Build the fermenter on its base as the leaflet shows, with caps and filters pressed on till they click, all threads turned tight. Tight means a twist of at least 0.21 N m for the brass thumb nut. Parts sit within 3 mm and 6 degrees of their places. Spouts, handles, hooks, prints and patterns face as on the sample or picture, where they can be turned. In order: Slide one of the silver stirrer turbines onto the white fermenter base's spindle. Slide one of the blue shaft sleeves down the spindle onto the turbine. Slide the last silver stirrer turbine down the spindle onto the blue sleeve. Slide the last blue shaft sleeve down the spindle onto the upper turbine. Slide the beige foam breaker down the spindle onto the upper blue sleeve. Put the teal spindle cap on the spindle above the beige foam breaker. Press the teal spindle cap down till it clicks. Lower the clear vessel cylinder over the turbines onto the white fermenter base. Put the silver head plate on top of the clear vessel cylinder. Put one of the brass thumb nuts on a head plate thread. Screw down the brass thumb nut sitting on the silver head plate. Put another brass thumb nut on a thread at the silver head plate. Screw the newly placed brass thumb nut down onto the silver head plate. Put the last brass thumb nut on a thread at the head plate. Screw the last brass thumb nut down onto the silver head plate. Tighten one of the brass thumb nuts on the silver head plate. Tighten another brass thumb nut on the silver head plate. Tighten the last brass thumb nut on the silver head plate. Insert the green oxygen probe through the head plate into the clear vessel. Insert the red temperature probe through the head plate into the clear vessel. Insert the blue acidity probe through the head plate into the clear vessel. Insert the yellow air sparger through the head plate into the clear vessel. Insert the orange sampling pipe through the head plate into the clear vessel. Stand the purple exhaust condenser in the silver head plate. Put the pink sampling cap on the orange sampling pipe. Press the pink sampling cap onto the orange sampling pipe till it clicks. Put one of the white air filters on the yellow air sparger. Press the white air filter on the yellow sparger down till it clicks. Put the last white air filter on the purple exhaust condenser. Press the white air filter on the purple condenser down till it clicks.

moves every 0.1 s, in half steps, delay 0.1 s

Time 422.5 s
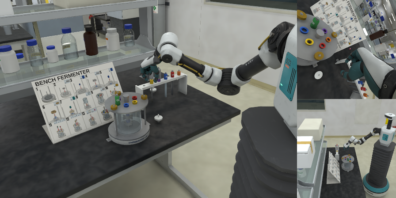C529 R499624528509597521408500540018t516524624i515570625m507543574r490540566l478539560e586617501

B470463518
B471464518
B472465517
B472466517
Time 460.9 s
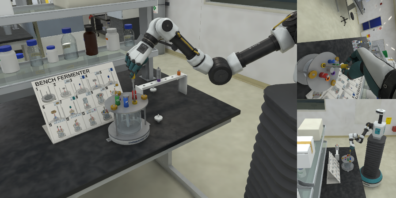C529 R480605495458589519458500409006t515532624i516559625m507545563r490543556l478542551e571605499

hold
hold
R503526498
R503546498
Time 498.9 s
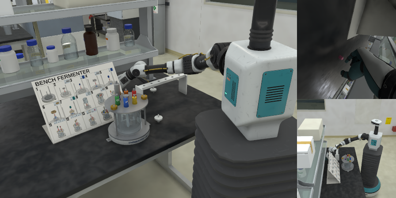C529 R439669601444551565437525426018t515524625i515570626m506544574r490540566l479539560e549619552

R478504487471510513500
R483506487473508509500
R487504487478506506500
R494504487483504503500
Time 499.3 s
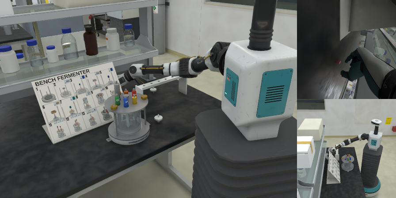C529 R435671599444559558431505428018t515524625i515570626m506544574r490540566l479539560e544621549

R498498489489502502500
R501496495
R502496496
hold
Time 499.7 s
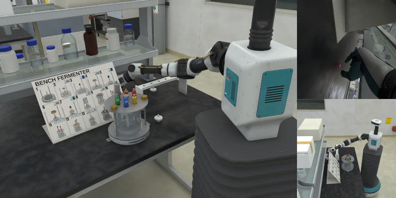C529 R434672598444562555430499429018t515524625i515570626m506544574r490540566l479539560e543621549

hold
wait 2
R504492495
hold
hold
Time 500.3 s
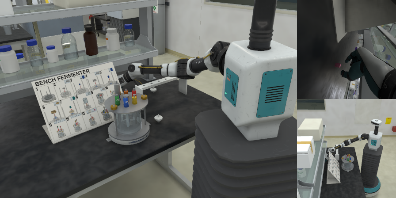C529 R434672598444562555430499429018t515524625i515570626m506544574r490540566l479539560e543621549

hold
R502504499
R503514501
R502520499
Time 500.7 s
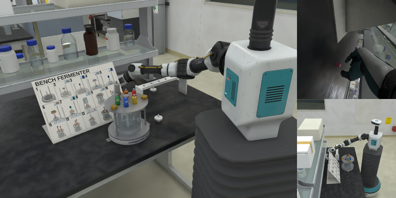C529 R434673599444562555430500429018t515524625i515570626m506544574r490540566l479539560e543621549

R502518496
R501516495
R504514495
R504508495
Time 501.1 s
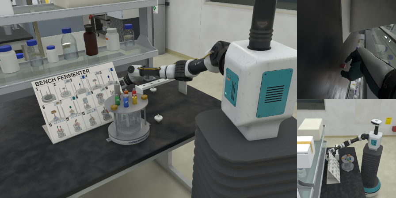C529 R434678599444562555430499429018t515524625i515570626m506544574r490540566l479539560e540623546

hold
hold
R506494494
R508494493
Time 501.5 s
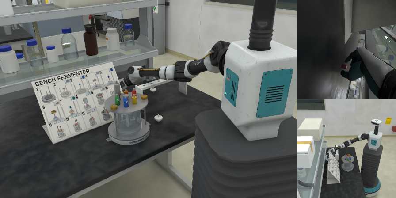C529 R434679599444562555430499429018t515524625i515570626m506544574r490540566l479539560e539623546

hold
hold
hold
Rt500507500i500495500
hold
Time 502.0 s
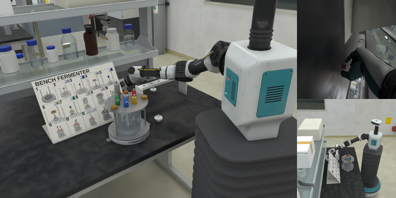C529 R434678598444562555430500429016t515525625i515569626m506544574r490540566l479539560e540623546

Rt500507500i500494500
Rt500505500i500494500
Rt500505500i500494500
Rt500505500i500494500
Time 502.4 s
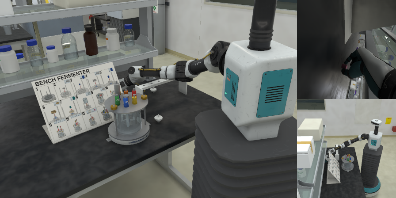C529 R434678598444562555430499429005t515533625i515561626m506544574r490540566l479539560e540623546

Rt500501500i500497500
Rt500506498i501493498m500500499l500500499
Rt501512496i502488496m500500497r500500497l500500497
Rt502516494i503485494l501500497
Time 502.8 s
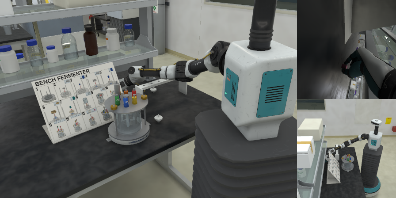C529 R434678598444562555430499429002t515534625i516559626m506544573r490540565l478539559e540623546

R505492497m500500497r500500497
R505474497t501516495i502485495m500500497r500500497l501501498
R505456497502500499500m500500497l501500498
R509460499512496497500m500500497r500500497l500500498
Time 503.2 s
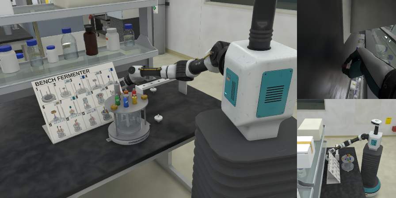C529 R434675598444562555430500429001t515535624i516559626m506544569r490540561l479540555e543622548

R518474506522494494500t502515495i503484494m500500497r500500497l500500498
R526486508529490490500
R527488507532486487500m500500497r500501497l500501498
R530490503533484485500
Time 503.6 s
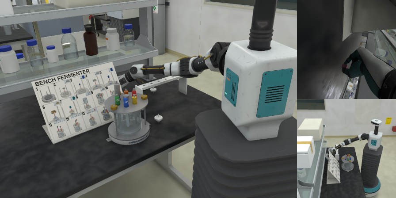C529 R438672600444555562435517426001t515535624i516559626m506544566r490540558l479540553e548619552

R529490501532484480500m500500497l500501498
R529488498530484477500
R528488497529486475500m500501498r500501499l500501499
R528486497527486472500
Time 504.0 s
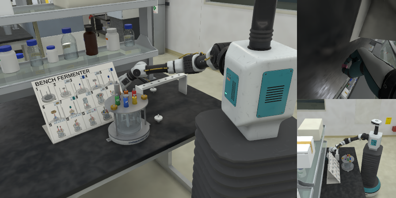C529 R444670601444549567448542425002t515535624i516559626m507544563r490541557l478541551e553615555

R529484494526488470500
R531480493525492468500t503515495r499502499
R531478490521496466500
R532472487519500465500
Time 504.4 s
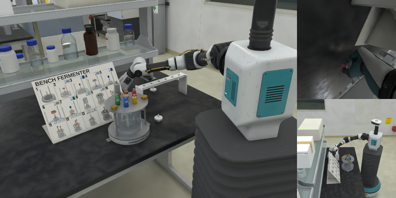C529 R449668601449549571462561431002t515535624i516559626m507545563r490543556l478542551e554612557

R533466485518502464500
R535460481514508461500
R539450479509514462500
R543440471506518464500
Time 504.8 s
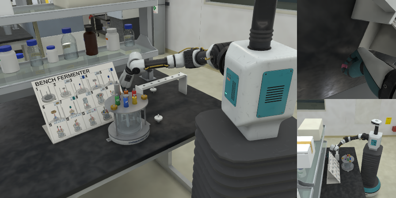C529 R456662598464552578478576439002t516535624i516559626m507545563r490543556l478542551e553610557

R547432466504522465500
R549422458501526467500
R547416446497526472500
R535416430497522483500
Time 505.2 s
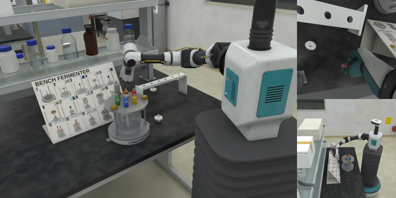C529 R466646590492556582489581443002t516535624i516559626m507545563r490543556l478542551e547609556

R520418418495518496500
R498430405493514511500
R477446401491512524500
R463462401488510533500
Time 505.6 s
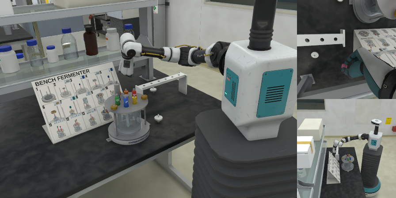C529 R467633573497559581479578442002t516535624i516559626m507545563r490543556l478542551e545608555

R457472407487510536500
R459478413486508539500
R459482417486506539500
R461486425486502539500
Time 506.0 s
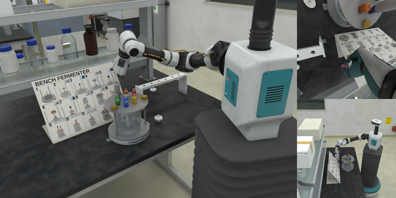C529 R458629555485564575456564437002t516535624i516559626m507545563r490543556l478542551e542613552

R462488430486502539500
R464490433486502539500
R465492435483500538500
R466492436482500539500
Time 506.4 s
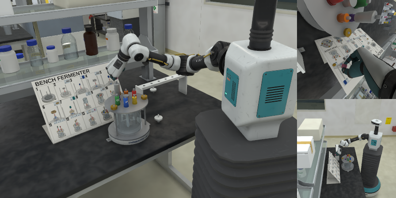C529 R451627544471565570442547433002t516535624i516559626m507545563r490543556l478542551e543617551

R468490440481500538500
R472488442480500536500
R476486445481500535500
R485484448482502532500
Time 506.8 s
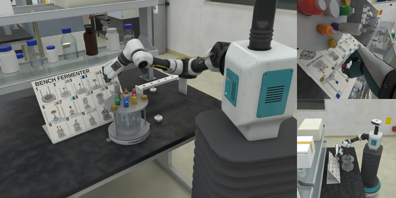C529 R444625531453564561433518428002t516535624i516559626m507545563r490543556l478542551e546622549

R491482454483502527500
R497480464487504522500
R499482472490502515500
R501488483495502508500
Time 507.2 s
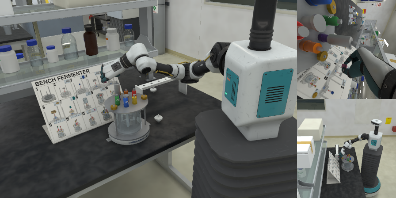C529 R443622523444562555430500429002t516535624i516559626m507545563r490543556l478542551e547627547

R502492492499500503500
R500496496
hold
hold
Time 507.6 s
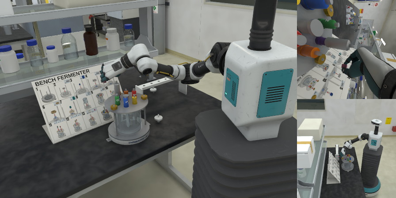C529 R443622523444562555430499429002t516535624i516559626m507545563r490543556l478542551e547627547

R501492497
R501480497e501484502
R501462497e500474496
R500446496e498462492
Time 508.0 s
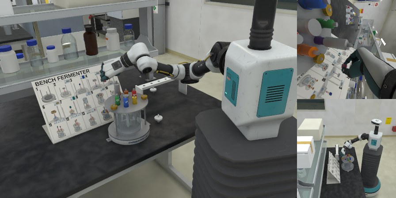C529 R443618523444562555430499429002t516535624i516559626m507545563r490543556l478542551e547625546

R500442496e499458494
R500446496e499458494
R501452497e501460495
R501458497e504460495
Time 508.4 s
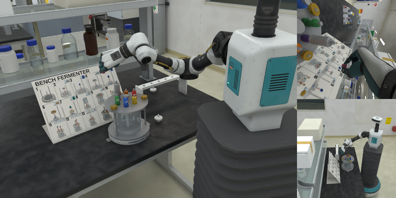C529 R443607523444562555430499429002t516535624i516559626m507545563r490543556l478542551e546618544

R501456497e503458498
R500458496e503458498
R500466496e508462498
R500482496e509474499
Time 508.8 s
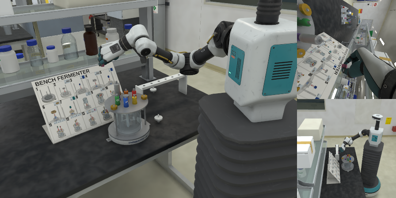C529 R443600523444562555430499429002t516535624i516559626m507545563r490543556l478542551e546610542

hold
hold
R499496498
hold
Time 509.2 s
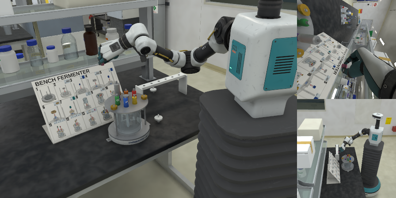C529 R443600523444562555430499429002t516535624i516559626m507545563r490543556l478542551e546610542

hold
B497499502
B489496510
B477492522
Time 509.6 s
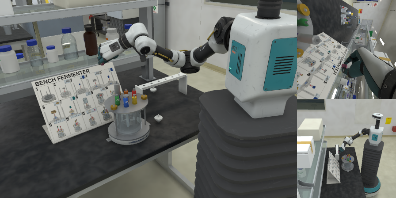C529 R442600521443562555431500428002t516535624i516559626m507545563r490543556l478542551e547609543

B466488532
B459485538
B458485539
B461486536
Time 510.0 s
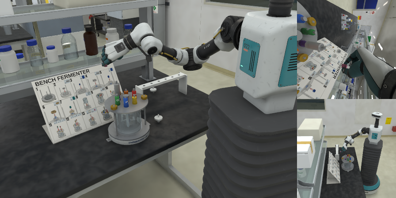C529 R450599516438561548438499421002t516535624i516559626m507545563r490543556l478542551e551608548

B469489529
B481493518
hold
hold
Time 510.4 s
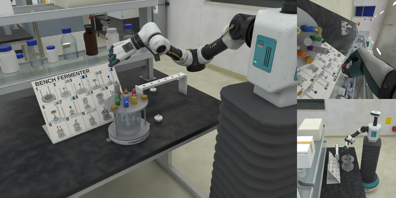C529 R455599513435561544443499418002t516535624i516559626m507545563r490543556l478542551e552610548

hold
hold
hold
hold
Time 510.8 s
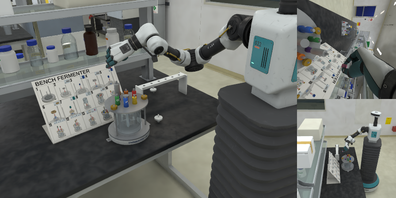C529 R453600512435562545443500418002t516535624i516559626m507545563r490543556l478542551e552610549

hold
hold
hold
R513502494501502502500
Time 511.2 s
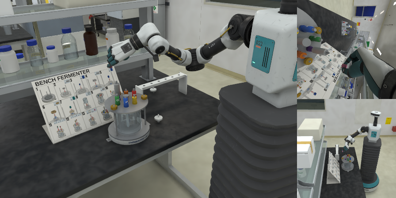C529 R454599513435562545443499418002t516535624i516559626m507545563r490543556l478542551e552609549

R532508495503504501500
R548522494503506501500
R552536494503506501500
R553554491503502501500
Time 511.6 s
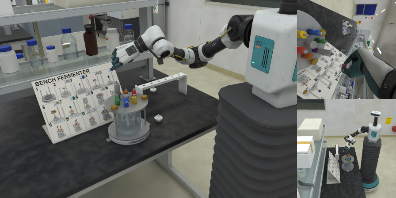C529 R460603512436561547441500420002t516535624i516559626m507545563r490543556l478542551e557607554

R549564489
R536566485502496499500
R519562486499494498500
R506550487498494497500
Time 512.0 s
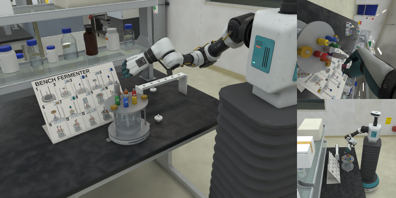C529 R469617511435560547442501419002t516535624i516559626m507545563r490543556l478542551e570611557

R498536489496496498500
R496520493
hold
hold
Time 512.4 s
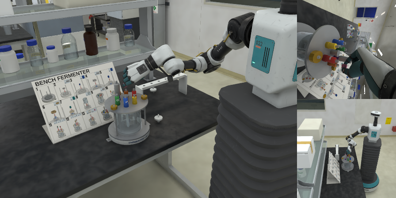C529 R469622510435562545443500418002t516535624i516559626m507545563r490543556l478542551e572614554

hold
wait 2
R496500493
hold
hold
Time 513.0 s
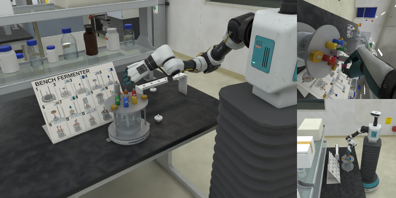C529 R469622510435562544443500418002t516535624i516559626m507545563r490543556l478542551e572616553

hold
hold
R501500497
R502504499
R502508499
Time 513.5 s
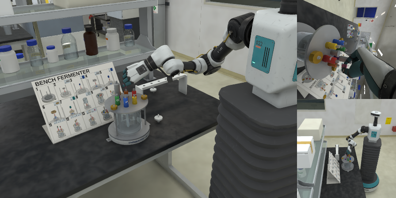C529 R469623510435562545443500418002t516535624i516559626m507545563r490543556l478542551e573616553

R502508499
R502508496
R501508495
R500510496
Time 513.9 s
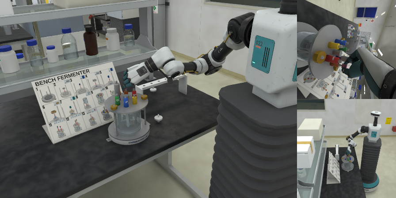C529 R469625510435561545443500418002t516535624i516559626m507545563r490543556l478542551e574616553

R500508496
R501508497
R501508497
R498508497
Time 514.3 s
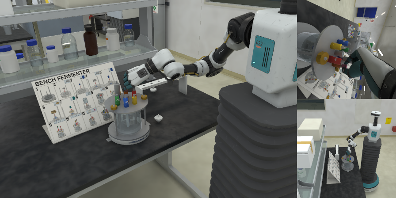C529 R469627510435562545443500418002t516535624i516559626m507545563r490543556l478542551e575618551

R498508497
hold
R500504496
R498498497
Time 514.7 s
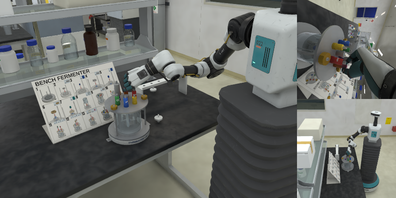C529 R469628510435561545443500418002t515534624i516559626m507545563r490543556l478542551e576620550

hold
hold
hold
hold
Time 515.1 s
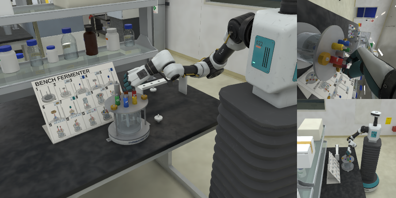C529 R469628510435562545443500418002t515534624i516559626m507545563r490543556l478542551e576619550

hold
Rt502509498i501491497
Rt500502500i500498500
Rt500498500i500502500
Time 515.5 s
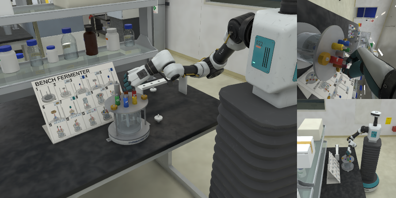C529 R469628510435562545443500418003t516534625i516559626m507545563r490543556l478542551e576619550

Rt500497500i500504500
Rt500495499i500506499m500500502r500499501l500499501
R501498497r500499502l500500503
Rt500498500i499502500m500499507r500498506l500499503
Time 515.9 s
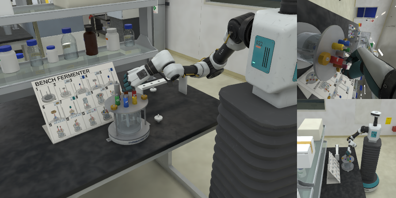C529 R469628510435562545443500418011t515529624i516565625m507545564r490542557l478541552e576619550

Rm500497506r500499504l501498506
R498496497499500498500m500499507r500499506
R498494497495500491500m500500505r500499505l500500503
R496490498491500485500l500500502
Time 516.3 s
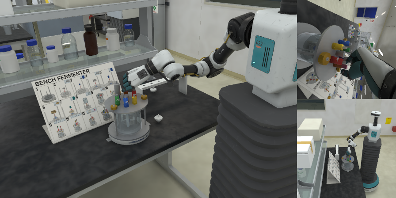C529 R469628510436564544443500418010t515528625i515565626m507543572r490541564l478539558e575618552

R497486499488500479500
R497486499484500477500r500500501
R496486498482500474500l501500501
R495486499482500474500
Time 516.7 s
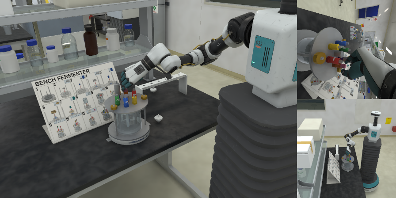C529 R469626510447577536444500417010t515529625i515565626m507543573r490540566l478539559e567600563

R495486496485500479500e455336553
R497492495493500488500e471386529
Re488456507
hold
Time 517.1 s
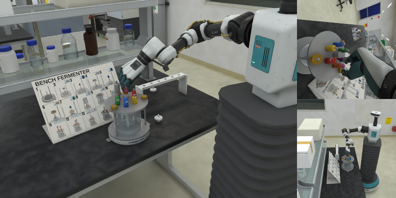C529 R469625510455584531443500418010t515529625i515565626m507543573r490540566l479539559e561579570

hold
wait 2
R500498496501500502500
R500496496503500505500e511524498
R501494495505498509500e512546493
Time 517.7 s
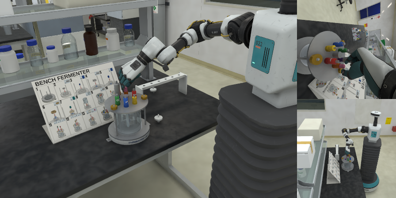C529 R469625510454583531443500418010t515529625i515565626m507543573r490540566l479539559e561580570

R501492495507500512500e519564486
R501492495510500513500e521572480
R501492495509500511500e515566479
R501494495507500508500e511546484
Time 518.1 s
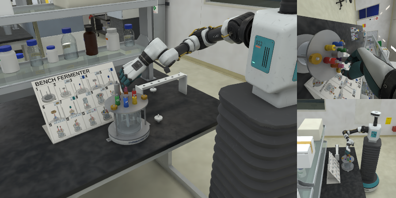C529 R469624510448578535444500417010t515529625i515565626m507543573r490540566l479539559e565593566

R501494495503502505500
hold
hold
hold
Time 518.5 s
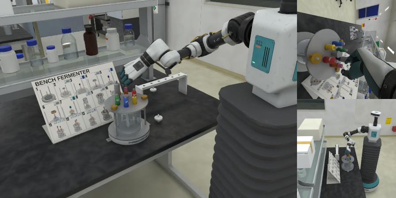C529 R469623510446575537443500418010t515529625i515565626m507543573r490540566l479539559e566596565

R497498495 B500500499
R492498491500498500500 B500501497
R489498486500496500500 B499503494
R487498482500496500500 B498504491
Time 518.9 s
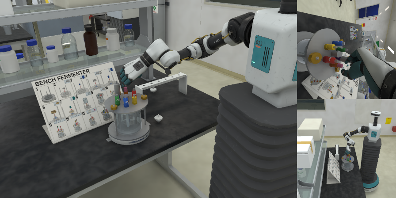C529 R468623510446575537443500418010t515529625i515565626m507543573r490540566l479539559e567603561

R485498479500494500500 B498505488
R481498476500494500500 B498506485
R476498472501492502500 B498508482
R472498470501492502500 B498508481
